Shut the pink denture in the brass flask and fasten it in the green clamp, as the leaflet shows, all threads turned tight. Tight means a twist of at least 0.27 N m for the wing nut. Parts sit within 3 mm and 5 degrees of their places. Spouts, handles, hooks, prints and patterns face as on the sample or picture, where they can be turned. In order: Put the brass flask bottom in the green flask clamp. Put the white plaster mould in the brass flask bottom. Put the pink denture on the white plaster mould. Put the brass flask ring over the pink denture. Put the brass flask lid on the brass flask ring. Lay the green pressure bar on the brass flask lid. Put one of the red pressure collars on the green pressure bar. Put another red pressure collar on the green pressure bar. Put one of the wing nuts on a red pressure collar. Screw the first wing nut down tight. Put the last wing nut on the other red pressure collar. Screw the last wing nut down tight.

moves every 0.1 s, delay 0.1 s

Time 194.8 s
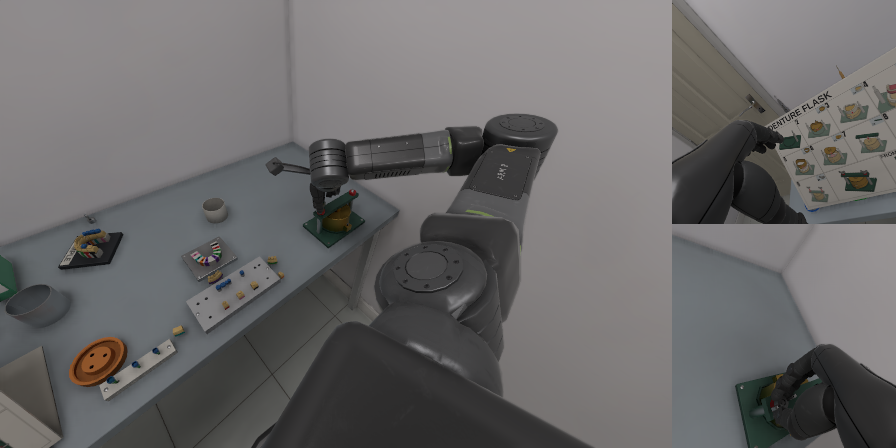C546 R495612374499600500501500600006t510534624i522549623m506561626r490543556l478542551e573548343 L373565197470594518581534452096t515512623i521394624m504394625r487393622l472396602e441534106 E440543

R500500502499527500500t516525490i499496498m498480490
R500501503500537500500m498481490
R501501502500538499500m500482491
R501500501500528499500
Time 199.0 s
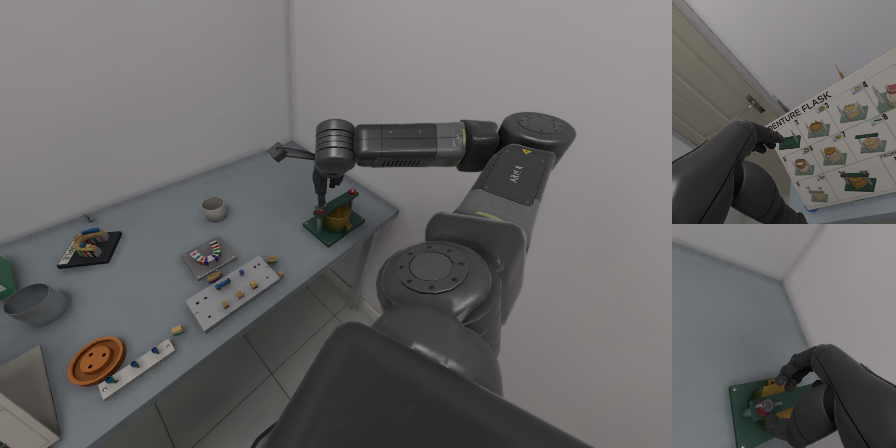C546 R497604374501600500490500599035t515522624i523572625m507571625r490540566l478539560e577546339 L373564197470594518581534452096t515512623i521394624m504394625r487393622l472396602e442534106 E440543

R500500501500467501500
R500500501500467501500
R499499501500467501500e511493487
R499499500500467500500
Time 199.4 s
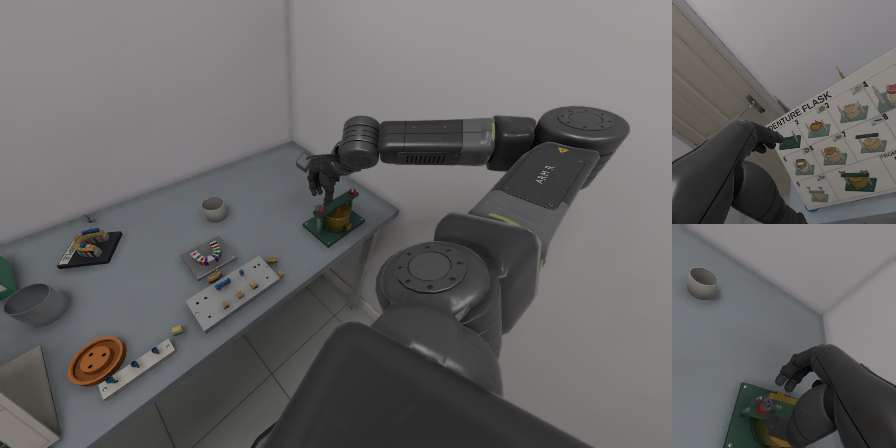C546 R497604374500600499447501585035t515522624i523572625m507571625r490540566l478539560e584540331 L373564197470594518581534452096t515512623i521394624m504394625r487393622l472396602e442534106 E440543

R499499500500467500500
R500500501500466500500
R500500501500466501500e501509501
R499500500500467501500
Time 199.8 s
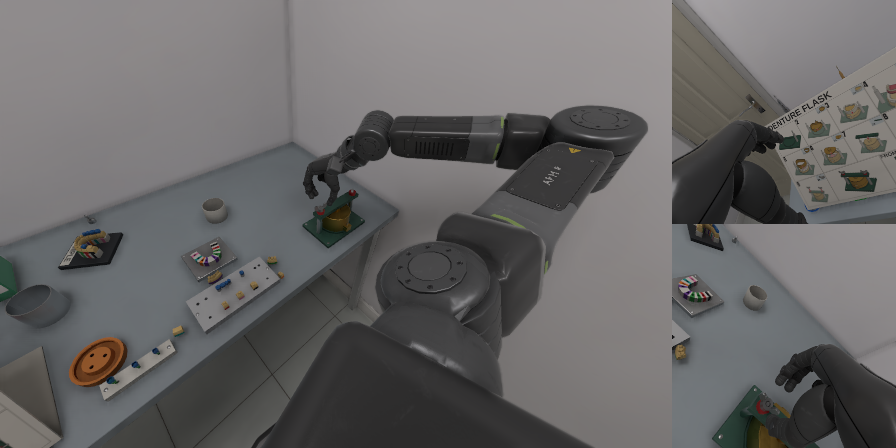C546 R497605374501600499415501553035t515522624i523572625m507571625r490540566l478539560e586539329 L373565197470594517581534452096t515512623i521394624m504394625r487393622l472396602e441534106 E440543

R499499500500467500500
R499499500500466500500
R499500500500466500500
R499500500500466500500
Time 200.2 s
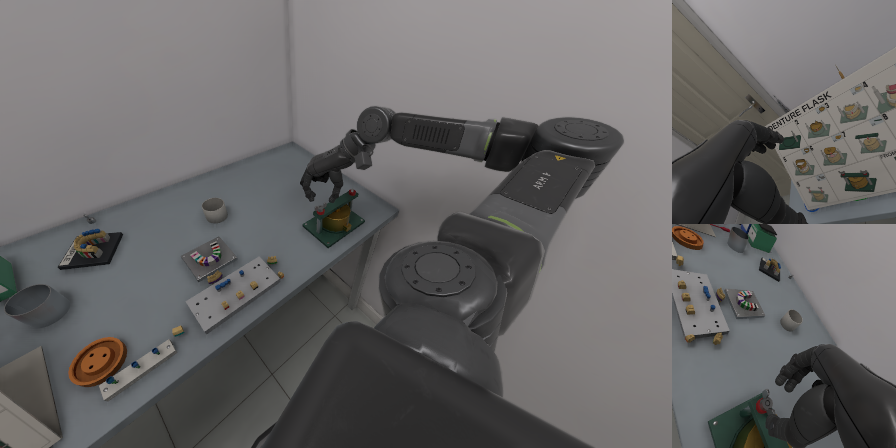C546 R497605374500600499400500510035t515522624i523572625m507571625r490540566l478539560e584545332 L373564197470594518581534452096t515512623i521394624m504394625r487393622l472396602e441534106 E440543

R499500500500466500500
R499499500500466500500
R499499500501467500500
R500499500501467500500
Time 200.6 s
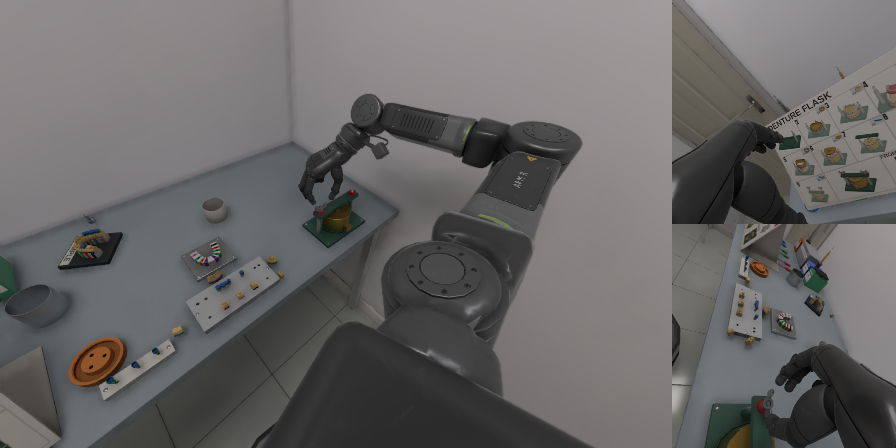C546 R497605374500600499407500464035t515522624i523572625m507571625r490540566l478539560e578549339 L373564197470594517581534452096t515512623i521394624m504394625r487393622l472396602e441534106 E440543

R500500500500467500500
R499500500500467500500
R499500500500467499500
R499500500500467499500
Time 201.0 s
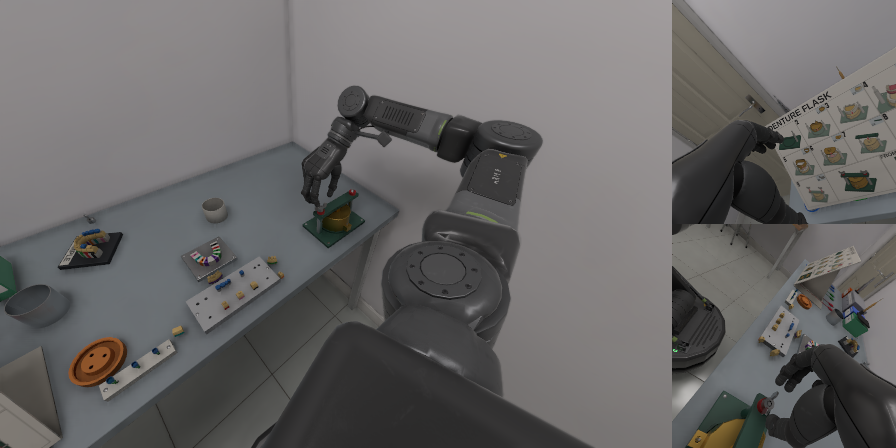C546 R497605374499600500432499427035t515522624i523572625m507571625r490540566l478539560e569552346 L373564197470594517581534452096t515512623i521394624m504394625r487393622l472396602e441534106 E440543

R499500500500467499500
R499500500500467500500
R499500500500468500500
R499500500500471500500
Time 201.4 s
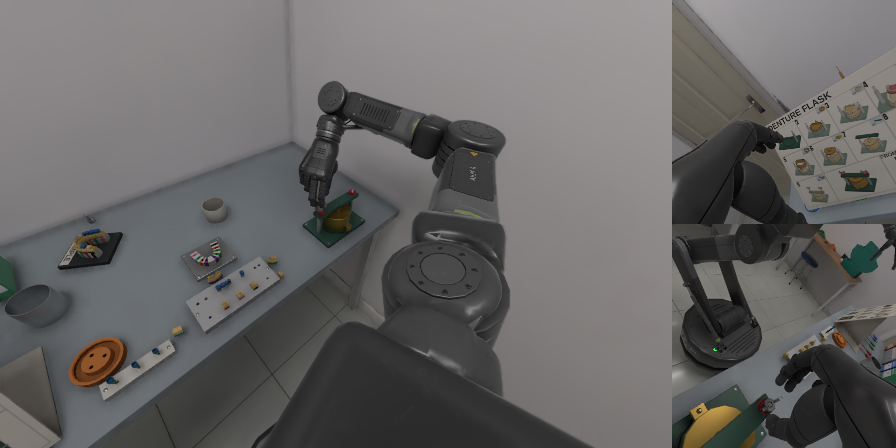C546 R498605374500600499472499404035t515522624i523572625m507571625r490540566l478539560e559556351 L373564197470594517581534452096t515512623i521394624m504394625r487393622l472396602e441534106 E440543

R500502500500475499500t500503500i500497500m500497500
R500508500500484499500t500505500i500495500m500495500
R500515500500492500500t500505500i500495500m500495500
R500517500t500505500i500495500m500495500
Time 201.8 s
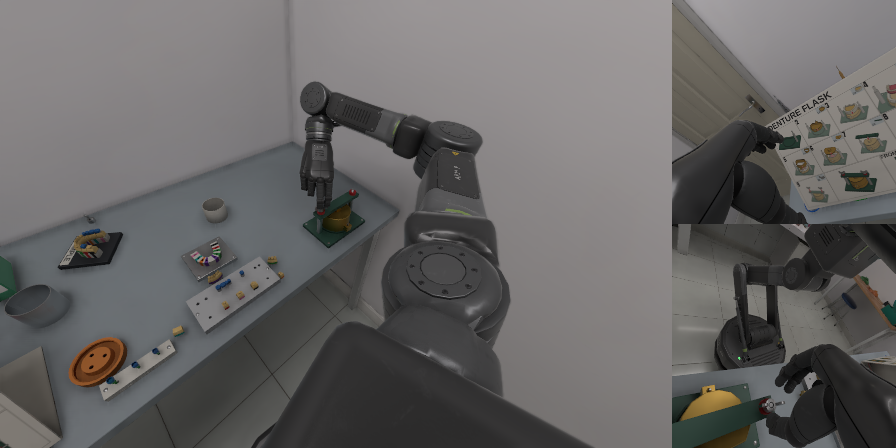C546 R498606374500600499506499400030t515524624i523569625m507569625r490540566l478539560e552558354 L373564197470594517581534452096t515512623i521394624m504394625r487393622l472396602e442534106 E440543

R500515500t500504500i500495500m500495500
R499509499t500504500i500495500m500495500
R499504499500503500500t500504500i500495500m500495500
R499500499500515499500t500504500i500495500m500494500
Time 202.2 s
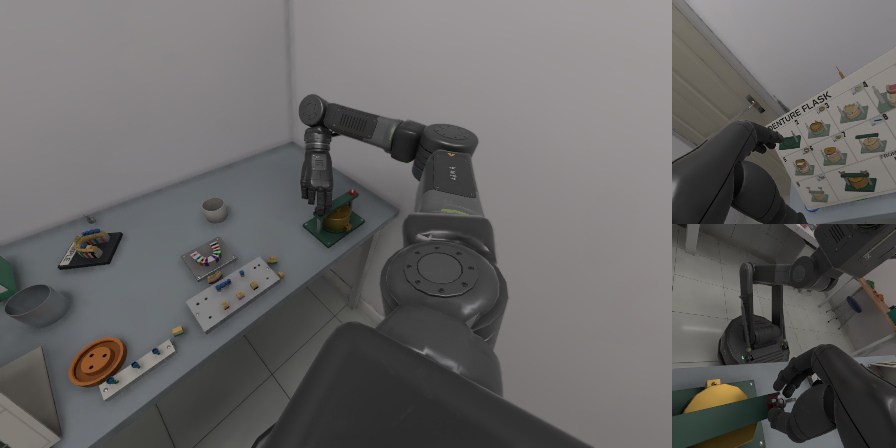C546 R498612374500600499508499400018t515530624i523563626m507562626r490540566l478539560e552559354 L373564197470594517581534452096t515512623i521394624m504394625r487393622l472396602e441534106 E440543

R500499499500528499500t500505500i500495500m500500499
R500499499501536500500t500501500i500498500m500498499
R499499499501538500500t502515495i499493497m499490496r500500499l501500499
R499499499500538500500t505528488i498488494m498482492r500500497l501500497
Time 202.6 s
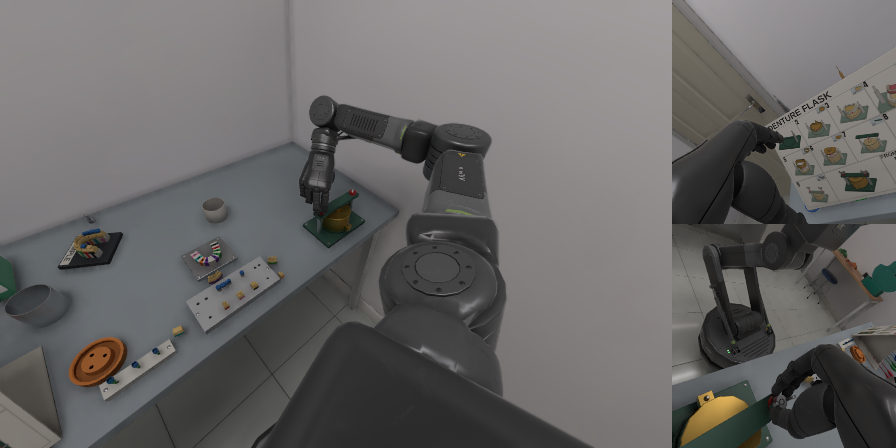C546 R498613374501600500476500403013t514532625i524557626m507562626r490540566l478539560e558557352 L373564197470594517581534452096t515512623i521394624m504394625r487393622l472396602e441534106 E440543

R498499499500538501500t509538481i497484492m497477488
R496499499500538501500t511537482r500500497l501500497e529490484
R496499499500538500500i499495498r500500497l501501497
R495498499500539501500t514533484m493476489
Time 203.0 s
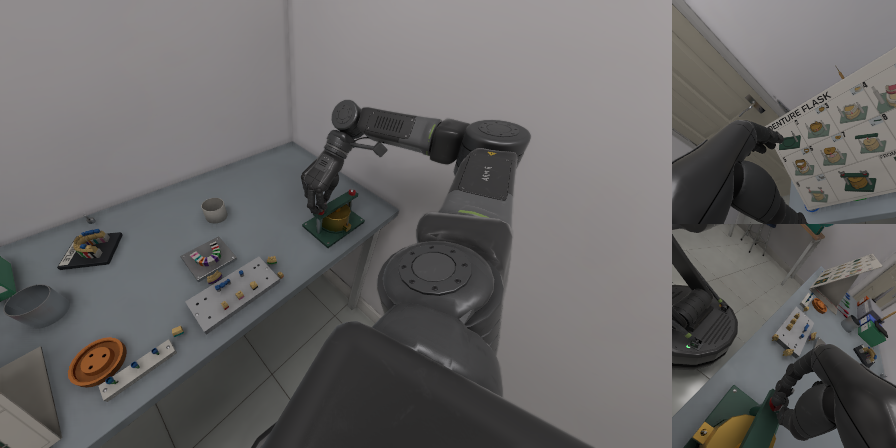C546 R498613373501600499432500427001t505537622i521541618m512563626r490540563l479539557e568552346 L373564197470594517581534452096t515512623i521394624m504394625r487393622l472396602e441534106 E440543

R494498499501537501500t516531487i500501502m493476490r500500497l500500498
R494498500502525500500t516528489i500502502m493477491l500500498
R494498502502512500500t518526491m495477491r500501497l500500498
R494499504t519523493i501503501m496480491l500501498
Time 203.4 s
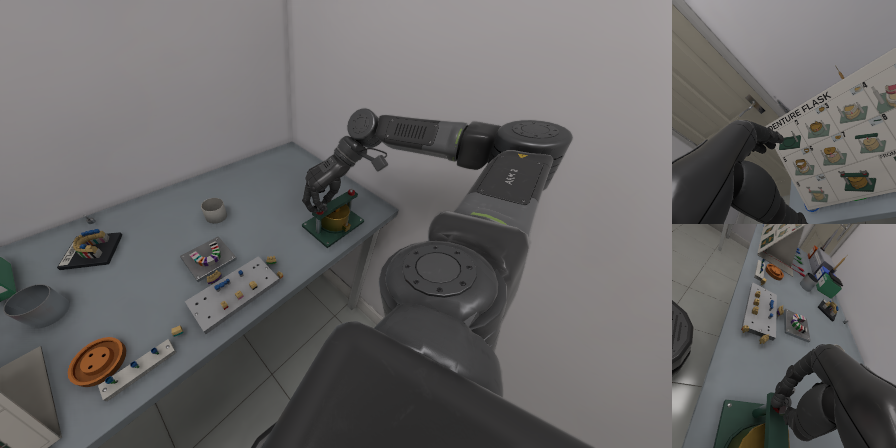C546 R497613372500600497407499463000t498538621i521542619m509564627r490540559l479539554e576549340 L373564197470594518581535452096t515512623i521394624m504394625r487393622l472396602e440534107 E440543

Rt518519495i501504502m495483493
Rt517515497i501504502m494484494r500501499l500501499
R495499504503492500500t516514498i501505503m495486495
R496499504503476500500t516504500i502512503m496493496r500500503l500500502
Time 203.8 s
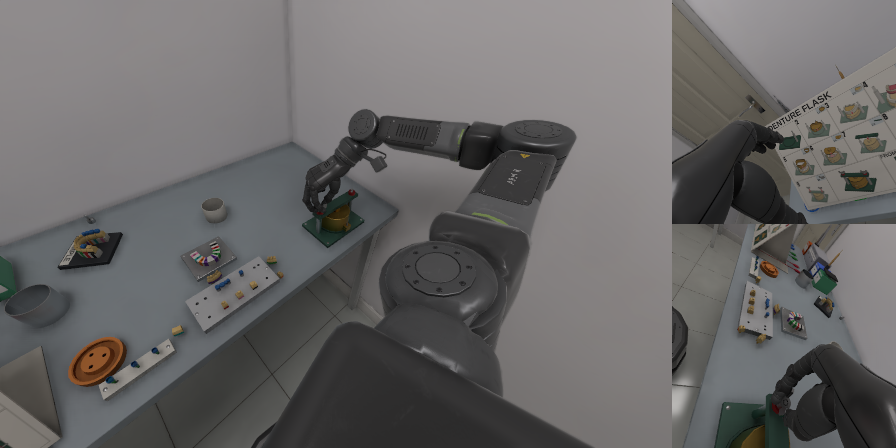C546 R497612372500600497406499465004t498536622i522546621m511563627r490541557l479541552e577548339 L372564197470594518581534452096t515512623i521394624m504394625r487393622l472396602e440534107 E440543

R497500505502464500500t516493502i502519503m497503497r499501505l501499506
R497500505501458500500t513490502i501519502m498507498r500499507l500499504
R498499503501465500500t512490502m498508499
R498498501501480501500t510490501m498508500r500499503l500500502
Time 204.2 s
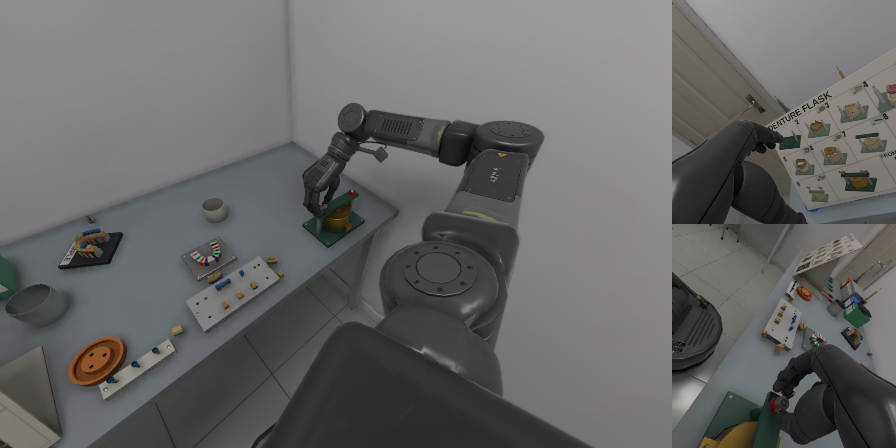C546 R498613373501600498429499430019t508530623i524564625m508564625r490541562l479540556e569552346 L373564197470594517581534452096t515512623i521394624m504394625r487393622l472396602e441534106 E440543

R498493500t504496500m498506500r500500502
R499485500t499500500m499501500
R500478499500504499500t498502500m500498500l500500502
R500474499500510499500
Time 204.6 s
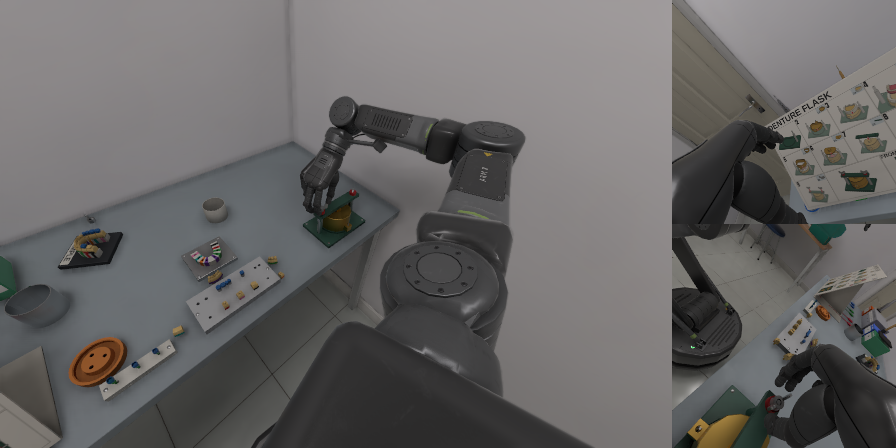C546 R497610373500600499442499419034t517522624i524570626m506572625r490540566l479540558e566554347 L373564197470594517581534452096t515512623i521394624m504394625r487393622l472396602e442534106 E440543

R500477499499518499500
R499484499499526500500l501499500
R499492498499529500500
R500495498499528500500e521495484
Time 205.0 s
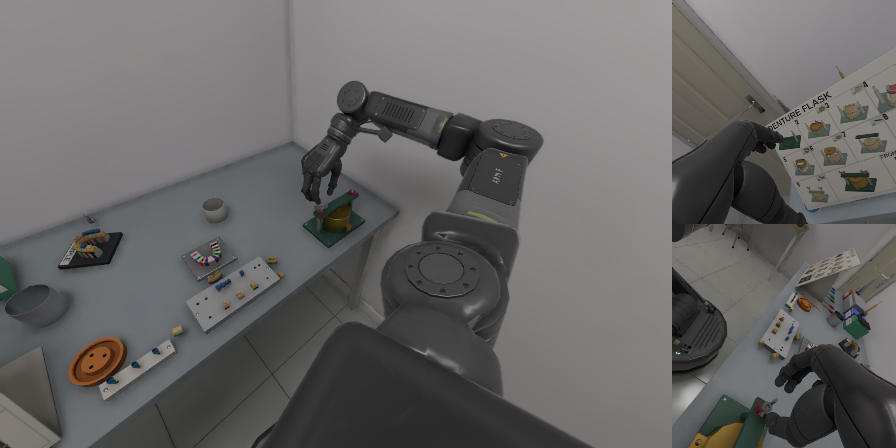C546 R498602373501600499425499434031t516524624i524570626m506570625r490540566l479539559e571551344 L373564197470594517581534452096t515512623i521394624m504394625r487393622l472396602e442534106 E440543

R500496499499524500500
R499497499499518500500
R499498499499510500500
R499499500500504500500
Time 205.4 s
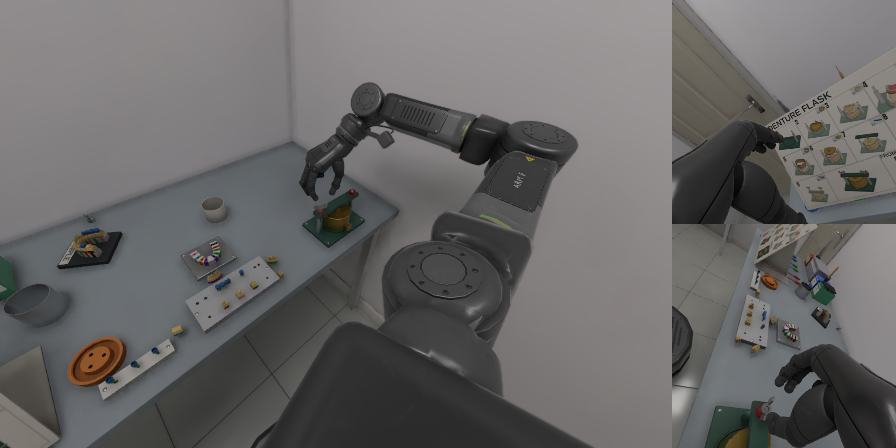C546 R498600372500600497407499462031t516524624i524570626m506570625r490540566l479539559e578549338 L373564197470594518581534452096t515512623i521394624m504394625r487393622l472396602e441534106 E440543

hold
hold
hold
B502503502
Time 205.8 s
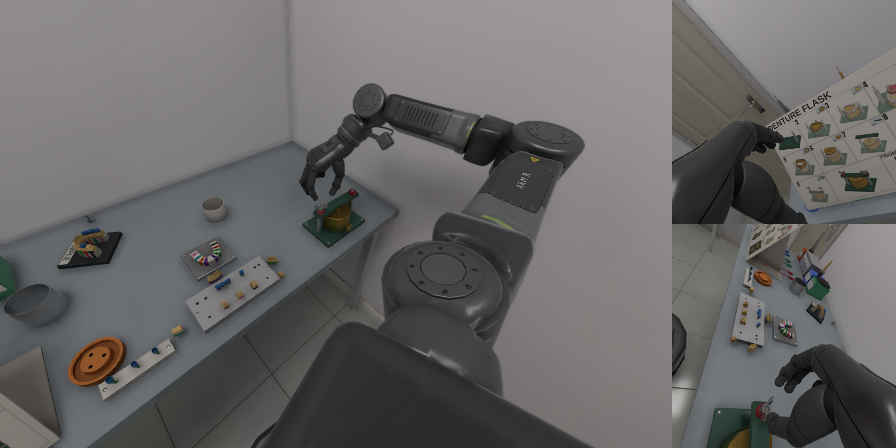C546 R498600372500600497406499466031t516524624i524570626m506570625r490540566l479539559e579549338 L373564197470594517581534452096t515512623i521394624m504394625r487393622l472396602e441534106 E440543

B507511510
B514523520
R494498497500500499500 B521535530
R494498497 B526545537
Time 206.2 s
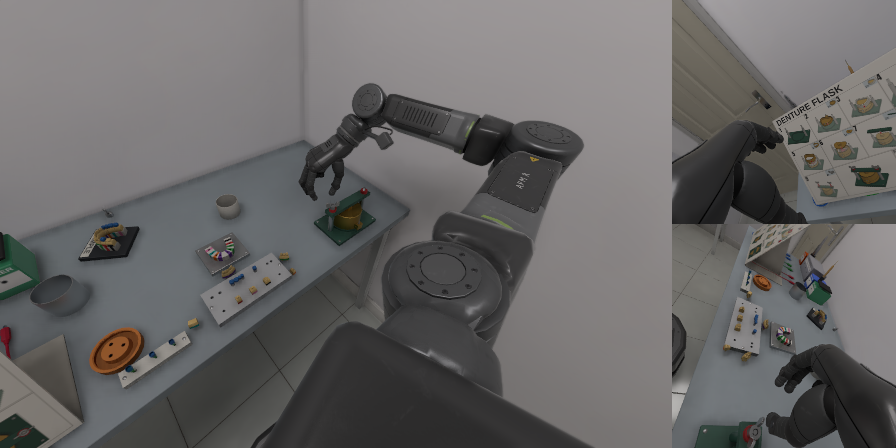C546 R497600372499600497406498466031t516524624i524570626m506570625r490540566l479539559e580548337 L372563197470594517581535452096t515512623i521394624m504394625r487393622l472396602e440534107 E440543

B529550542
B530552544
B530551543
B527546539
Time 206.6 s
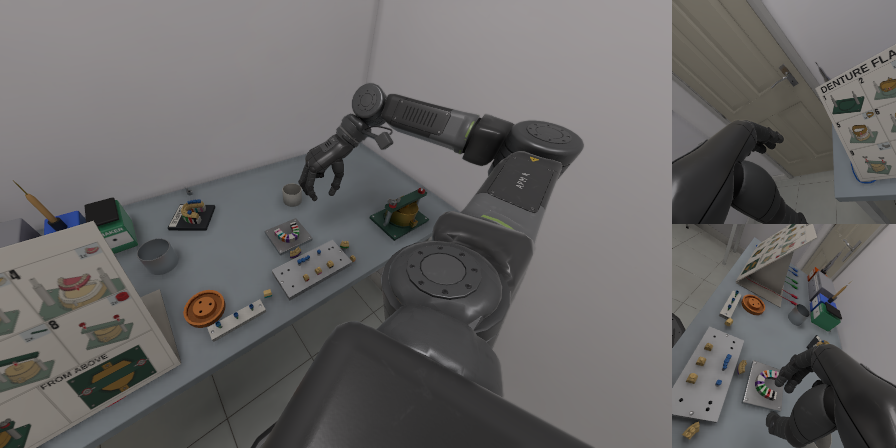C546 R498600372500600497406499466031t516524624i524570626m506570625r490540566l479539559e584549338 L373564197471594518581534452096t515512623i521394624m504394625r487393622l472396602e443534108 E440543

B523539533
B517529525
B510517515
hold
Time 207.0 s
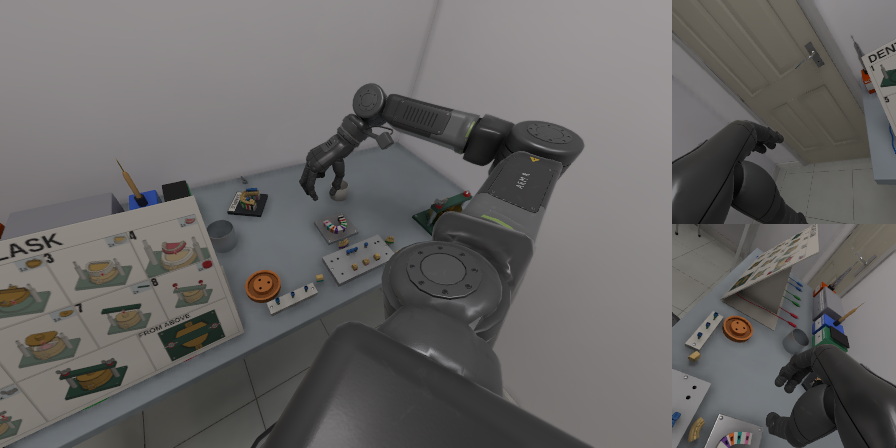C546 R499600373501600497406500466031t516524624i524570626m506570625r490540566l479539559e582549339 L373565197471594518581534452096t515512623i521394624m504394625r487393622l472396602e444534108 E440543

hold
hold
hold
hold
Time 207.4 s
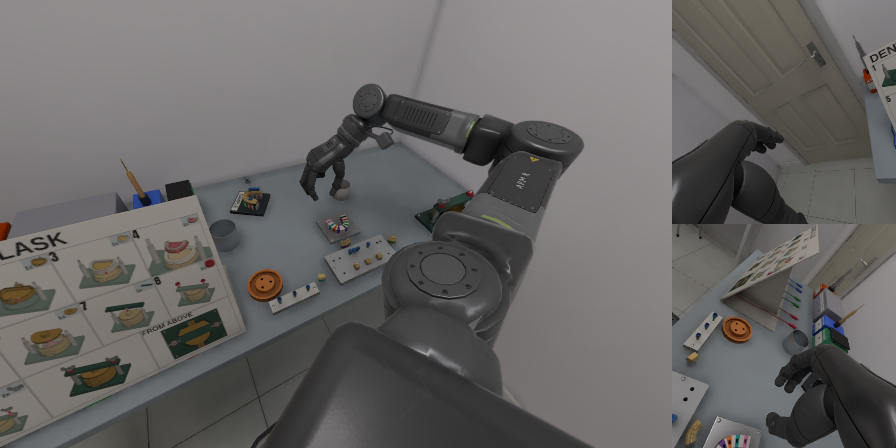C546 R498600372500600497406499466031t516524624i524570626m506570625r490540566l479539559e578549337 L373564197470594517581535452096t515512623i521394624m504394625r487393622l472396602e441534106 E440543

hold
hold
hold
hold
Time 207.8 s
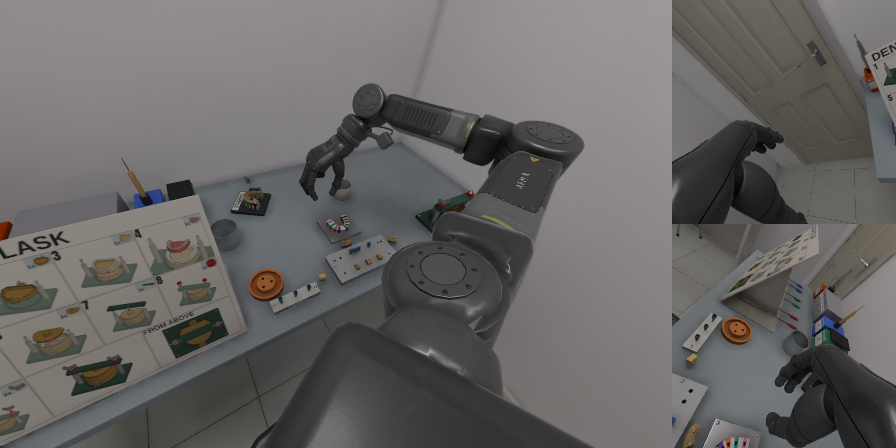C546 R498600372500600497406499466031t516524624i524570626m506570625r490540566l479539559e579549338 L373564197470594518581534452096t515512623i521394624m504394625r487393622l472396602e442534106 E440543

R494501504505502501500t499496500i500504500m500504500
R488504509510505503500t499490500i500510500m500510500
R480508517517508506500t500486500i500515500m500515500
R472511524521511509500t500483500i500517500m500517500
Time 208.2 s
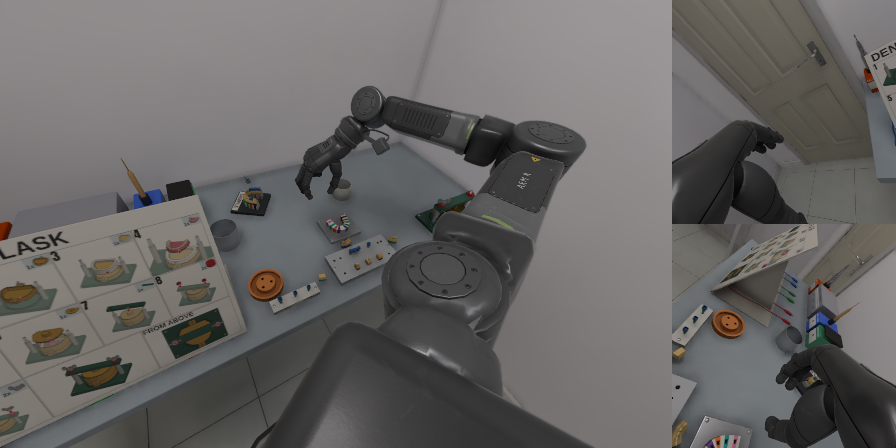C546 R495601375497600506405499470045t515517624i524577626m506577625r490540566l479539559e579548337 L373564197470594517581534452096t515512623i521394624m504394625r487393622l472396602e441534106 E440543

R463514532519514510500t500483500i500516500m500516500
R457516539514516511500
R453518544506517510500
R452518545501517509500
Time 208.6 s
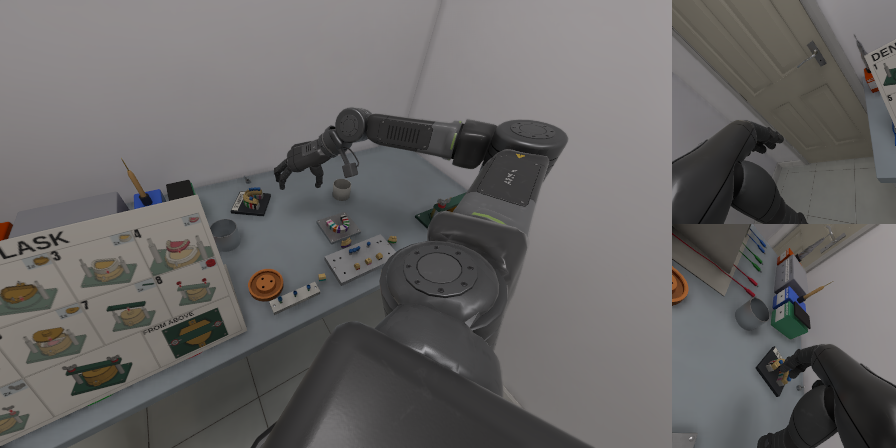C546 R480607390488595530401491488081t515499624i524595626m507595625r490540566l479539559e576549341 L373564197470594518581534452096t515512623i521394624m504394625r487393622l472396602e441534106 E440543

R451518546498517508500
R451518546497518506500
R451518547495519502500
R451517546493519496500e430521521
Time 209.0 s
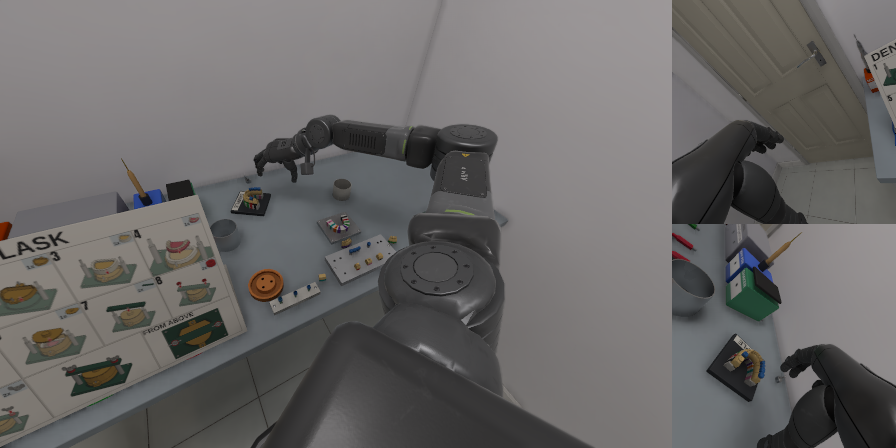C546 R462614408487595529402482512083t515498624i524595626m507595625r490540566l479539559e559557351 L373564197470594517581534452096t515512623i521394624m504394625r487393622l472396602e442534106 E440543

R456516541492518490500e422515517
R461514535492517485500
R472515524494514485500
R484518513497509490500
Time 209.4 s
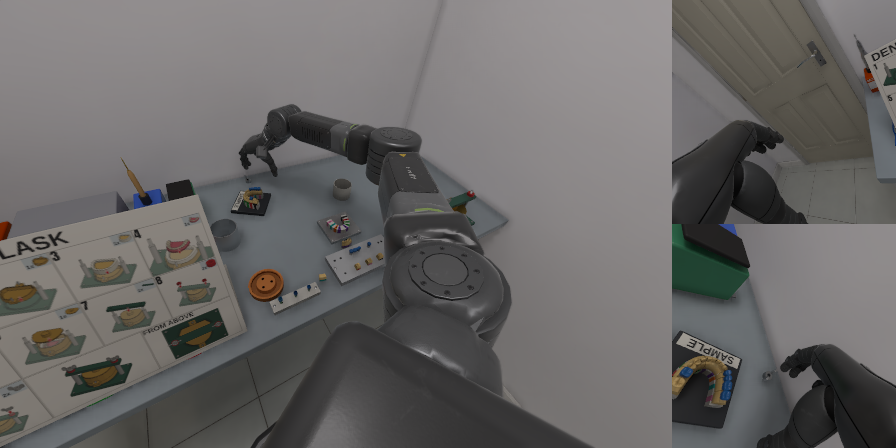C546 R446621423506598519407499536083t515498624i524595626m507596625r490540566l479539559e530564358 L373564197470594517581534452096t515512623i521394624m504394625r487393622l472396602e442534106 E440543

R495515506
R499508502
hold
hold
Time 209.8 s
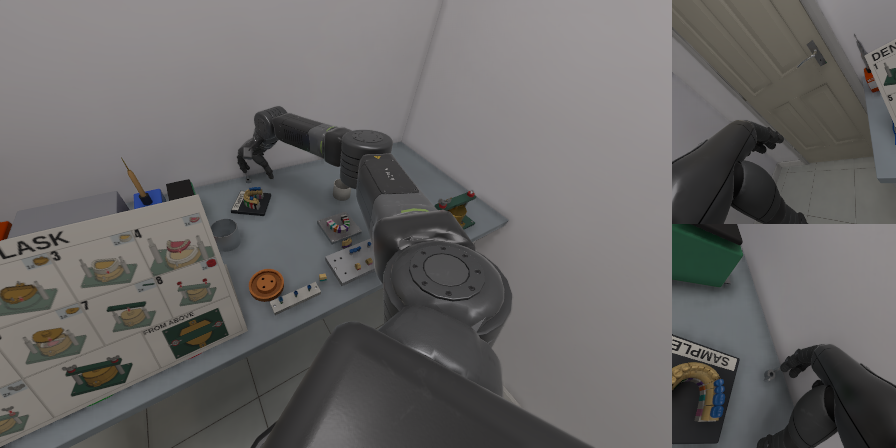C546 R444626425513598517409505541083t515498624i524595626m507596625r490540566l479539559e517566357 L373564197470594517581534452096t515512623i521394624m504394625r487393622l472396602e442534106 E440543

hold
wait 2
R501499500
R502499500
hold
